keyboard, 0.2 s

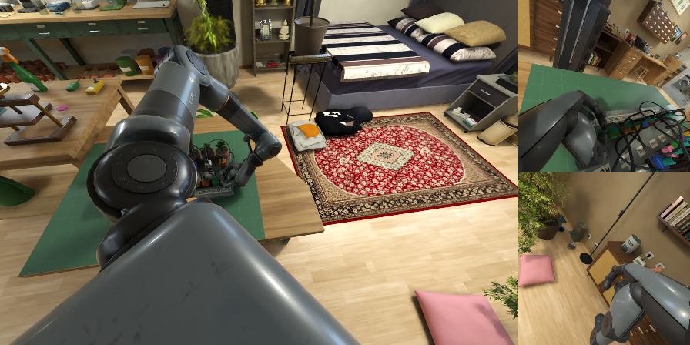R 480 328 -54, -1 100 -1, 58 0 -82, 28, tips 17 16 108, 27 77 109, 6 44 75, -13 40 67. L -141 561 379, -87 46 19, 5 -30 95, 1, tips 15 -33 106, 25 -55 108, 6 -45 63, -14 -43 56. Base. Head 43 54. Camera 624, 0 81 58, 100 0 0

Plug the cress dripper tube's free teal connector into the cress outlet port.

L> r1 w1 z2 thumb 0 1 0 index 0 -2 0
